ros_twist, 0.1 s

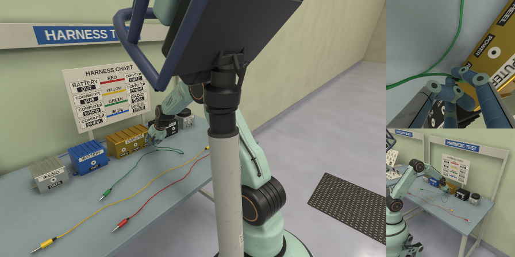R 604 -66 46, 47 1 -88, 88 1 47, 17, tips 0 28 102, 10 4 147, -10 5 147. Base. Camera -201 460 638, 61 -64 -46, -71 -70 2

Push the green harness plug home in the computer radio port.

twist: {linear: {x: 0.000, y: 0.000, z: 0.000}, angular: {x: 0.00, y: 0.00, z: 0.00}}
gripper: {position: 0.015}
thumb: {thumb_x: 0.000, thumb_y: 0.000, thumb_z: 0.000}
index: {index_x: -0.044, index_y: -0.016, index_z: -0.042}
middle: {middle_x: 0.047, middle_y: -0.019, middle_z: -0.044}
cmd_vel: {linear: {x: 0.000, y: 0.000}, angular: {z: 0.00}}
